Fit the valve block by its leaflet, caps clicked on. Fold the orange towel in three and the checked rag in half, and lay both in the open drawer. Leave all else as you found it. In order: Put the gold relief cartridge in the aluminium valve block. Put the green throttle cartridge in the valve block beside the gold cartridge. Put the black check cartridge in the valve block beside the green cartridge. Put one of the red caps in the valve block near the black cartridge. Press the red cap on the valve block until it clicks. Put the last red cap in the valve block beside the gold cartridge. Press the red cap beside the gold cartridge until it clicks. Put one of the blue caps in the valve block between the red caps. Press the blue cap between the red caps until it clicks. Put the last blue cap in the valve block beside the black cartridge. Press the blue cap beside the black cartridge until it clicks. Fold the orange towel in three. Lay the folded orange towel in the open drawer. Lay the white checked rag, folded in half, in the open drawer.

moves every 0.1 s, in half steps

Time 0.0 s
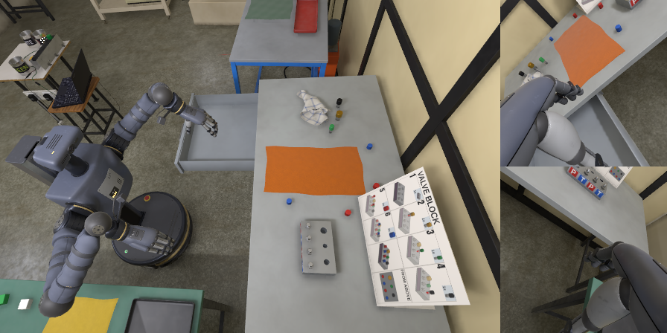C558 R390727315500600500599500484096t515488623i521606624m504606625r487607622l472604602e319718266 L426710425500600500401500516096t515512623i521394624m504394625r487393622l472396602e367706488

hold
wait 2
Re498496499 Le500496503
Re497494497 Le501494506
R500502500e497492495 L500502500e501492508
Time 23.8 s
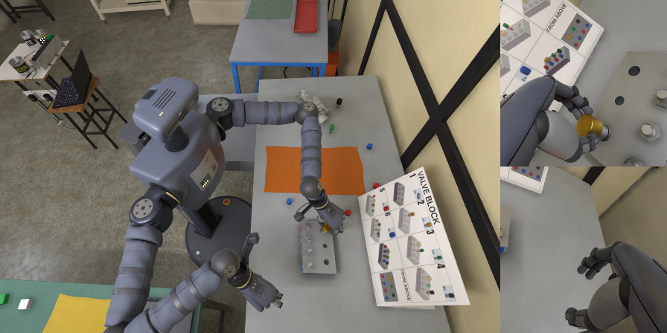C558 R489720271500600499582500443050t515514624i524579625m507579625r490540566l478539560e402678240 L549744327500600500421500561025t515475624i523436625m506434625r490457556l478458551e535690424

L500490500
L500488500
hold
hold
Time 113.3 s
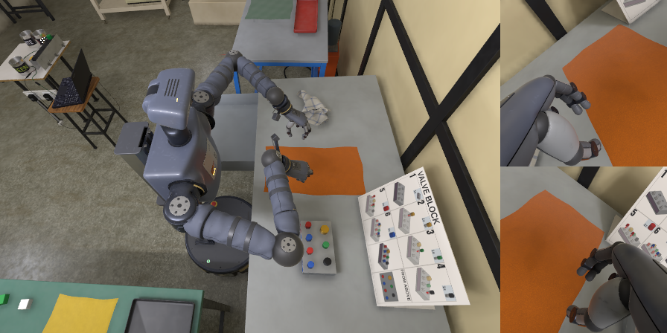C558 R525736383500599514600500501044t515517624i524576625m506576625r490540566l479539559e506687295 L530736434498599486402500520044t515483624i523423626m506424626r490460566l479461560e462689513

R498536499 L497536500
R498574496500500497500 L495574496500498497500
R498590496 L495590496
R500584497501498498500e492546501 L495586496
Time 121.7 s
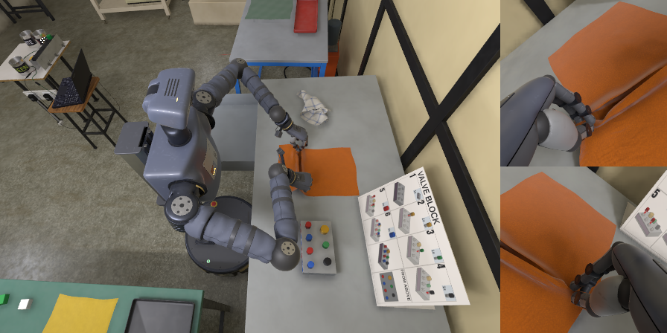C558 R530757382500599514600500502000t515536625i525550626m507552625r490543556l478542551e505697294 L533759432498599486402501519000t516458623i522450624m506447624r490460560l479460554e466698510

L510478500r500499497l500499498
Ll500499498
hold
Lr499499499l500499499
Ll500499499
R498502499 L494502501r500499499
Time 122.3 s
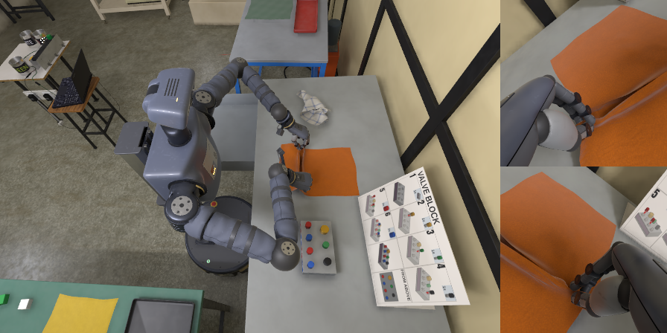C558 R530757382500599514600500502000t515536625i525550626m507552625r490543556l478542551e505697294 L534757432497599486402500519000t516458623i522451623m506447624r490459557l478458551e466697510

R492510501 L484514500r500499499
R486520501 L472524500500500497500r500498499
R483522502 L467528499
R483518502 L467524499500500497500
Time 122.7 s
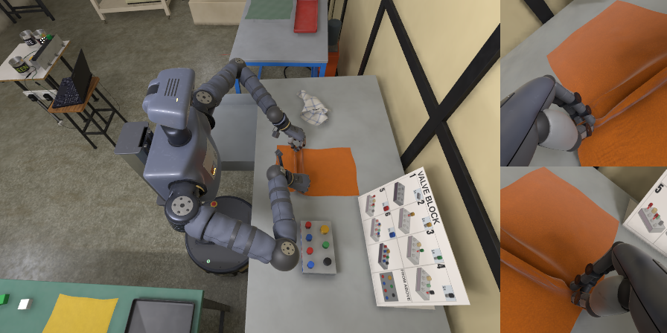C558 R528760382500599514600500502000t515536625i525550626m507552625r490543556l478542551e504700294 L529761432499599486402501519000t516458623i522451623m506447624r490457556l478458551e463698511

R486514501 L467518499
R492510501 L466512501
R493508499 L466510501
R493508499 L469510500t502486494i499505498m500507496
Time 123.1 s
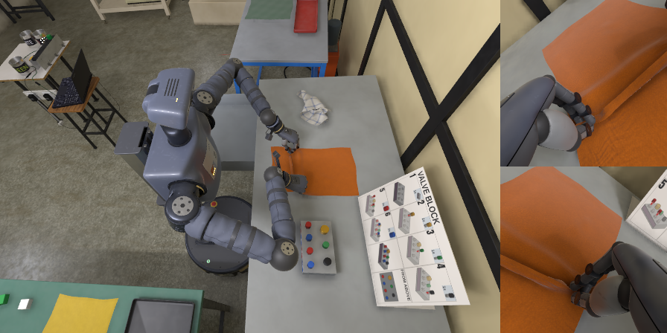C558 R526763382500599514600500502000t515536625i525550626m507552625r490543556l478542551e504702294 L522763431500599486402503519000t516458623i522451623m506447624r490457556l478458551e460698512

L479508501t501496497i500497500m500500498r500502502l501501502
L489506501t500511501i502485502m500488501r500502504l501501503
R500502500 L493506502t499520502i502481502m500483501r500502509l501502507
L494504501t499521503i502481502m500483502l501502506
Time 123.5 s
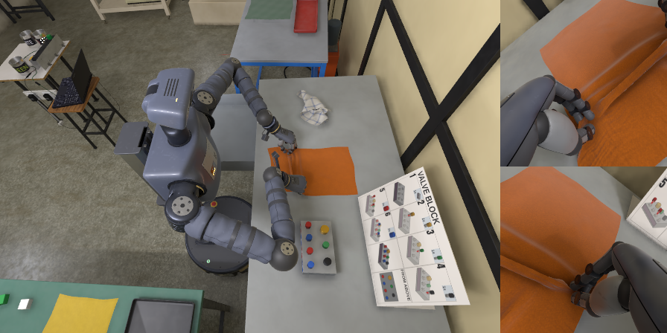C558 R525763382500599514600500502000t515536625i525550626m507552625r490543556l478542551e504702294 L519764431500599486402503519004t516462622i523444624m506441624r490459559l479459553e458698513

L494504501t499512501i500484500m500486501r500501505
R500502500 L494504501t499507501i499488500m500490501r500500502l500500502
L494506501t499506500i499491500
L496504502r500500501l500500501
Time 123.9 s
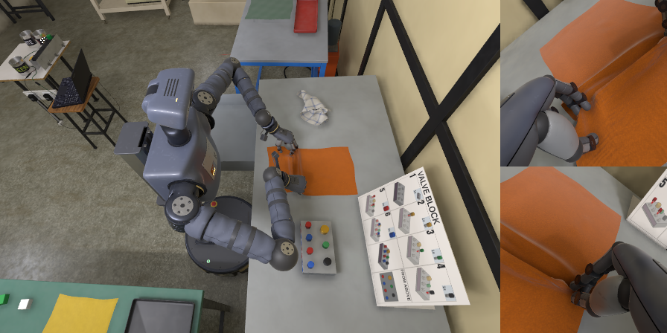C558 R525763382500599514600500502000t515536625i525550626m507552625r490543556l478542551e504702294 L517764431500599486402503519034t515475624i524426625m506425625r490460565l479461559e457698513

L496504502t500506501i499493501m500495501
L494506501t500494499i500501500m500501500
L494506501t501484497i500507499m500507499r500500497l500500498
L496498499t501484497i500508499m500509499r500500498
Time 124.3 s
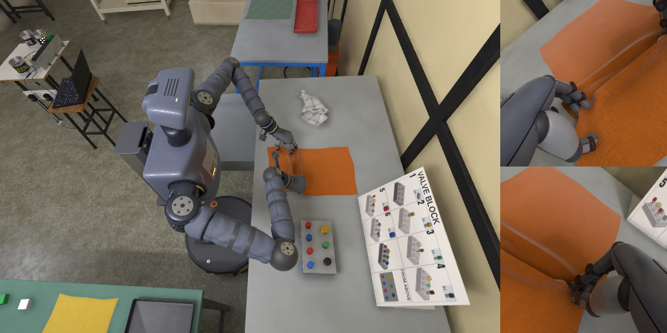C558 R525763382500599514600500502000t515536625i525550626m507552625r490543556l478542551e504702294 L516764432500599486402503519031t515471623i524426625m506425624r490460565l479461559e456698514

L500474500t501495499i499504500m500504500
L508456499t500512502i500497501m500497501r500500501l500500501
L514460499t499519503i500494501m500494501r500500502l500500502
L517470498t499516502
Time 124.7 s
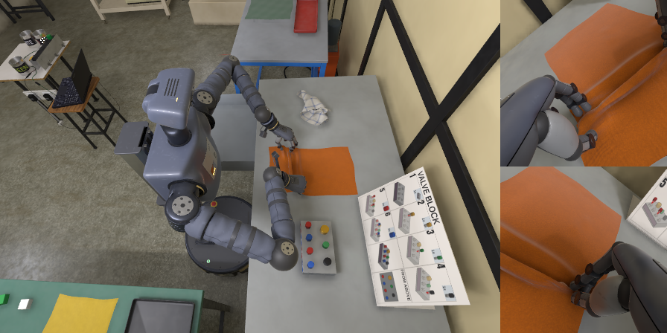C558 R525763382500599514600500502000t515536625i525550626m507552625r490543556l478542551e504702294 L517757431500599486402502519033t515474624i523427625m506426625r490460565l478461559e456696514

L520478498i500497500
L517482498
L511488499
L503496500
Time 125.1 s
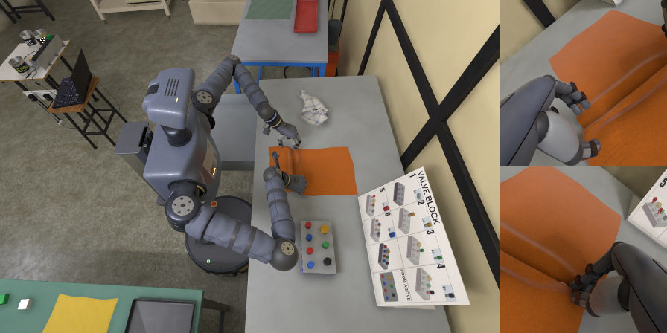C558 R525763382500599514600500502000t515536625i525550626m507552625r490543556l478542551e504702294 L521753431499599486402502519044t515483624i523424625m506424625r490460566l478461560e458695514

hold
hold
R500502500 L495510503t500506500i500494500m500494500
R500502500500500497500 L489518507500500497500t500507500i500493500m500493500
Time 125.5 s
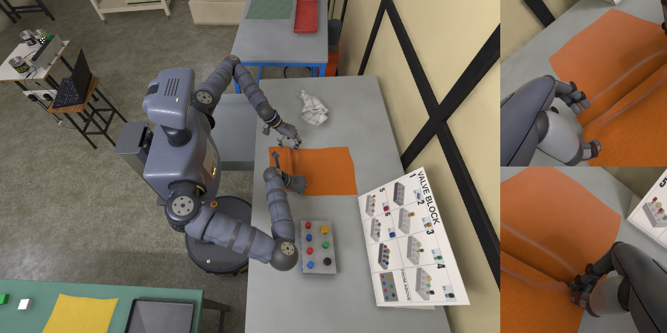C558 R525763382500599514600500502000t515536625i525550626m507552625r490543556l478542551e504702294 L520754432499599486402502519046t515484624i523423625m506423625r490460566l478461560e458695514

R498502499499500494500 L486520507m500494500
R497504500 L486518507498500496500
R498504499500500497500 L488522508
R498506499500500497500 L491526505
